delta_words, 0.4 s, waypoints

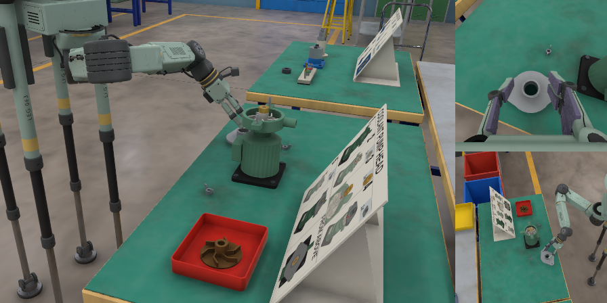R 61 500 1264, 66 75 2, 2 0 -100, 64. Base. Camera 585, 1 44 90, 100 -3 0

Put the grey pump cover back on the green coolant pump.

R left 1 down 42 B500500500
